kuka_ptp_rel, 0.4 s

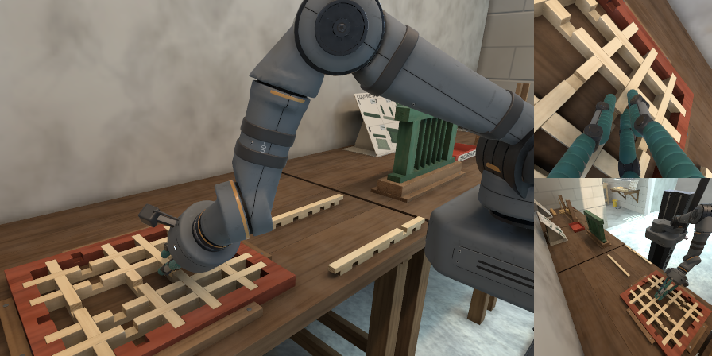R joints -97 50 55 108 74 -48 83, 517 410 31, 78 -2 -63, 63 0 78, 21. Torso joints 715. Base. Camera -51 684 397, 70 -64 -31, -67 -74 1

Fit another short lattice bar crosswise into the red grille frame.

PTP_REL {A1 -0.08, A2 0.08, A3 -0.20, A4 0.17, A5 0.01, A6 -0.07, A7 0.03}
GRIP(31.1)
